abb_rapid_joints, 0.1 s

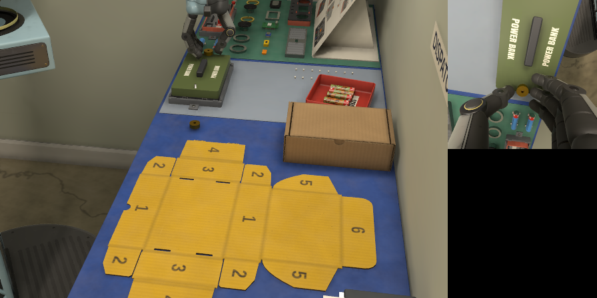R joints 25 45 42 119 -53 37 -100, 617 83 893, 1 0 -100, -90 44 -1, 30, tips 0 -28 176, 30 26 178, 0 26 178, -30 26 178. Torso joints 553. Base. Camera 18 -1348 1610, 34 75 -57, 91 -41 0
MoveAbsJ [25.2,44.9,42.1,119.1,-53.1,36.6,-100.0], vmax, fine, tool0;
g_MoveTo 30.5;
Set_thumb [0.0,-28.0,176.3];
Set_index [30.3,26.2,178.3];
Set_middle [0.0,25.7,178.1];
Set_ring [-30.3,26.0,178.1];
Set_torso [552.6];
Set_base [0.0,0.0,0.0];

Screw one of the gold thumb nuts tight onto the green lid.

MoveAbsJ [28.9,47.6,46.9,119.2,-58.1,39.5,-121.8], vmax, fine, tool0;
g_MoveTo 30.9;
Set_thumb [0.0,-28.1,176.3];
Set_index [30.3,26.3,178.3];
Set_middle [0.0,25.6,178.2];
Set_ring [-30.3,25.4,178.0];
Set_base [0.1,0.0,0.0];
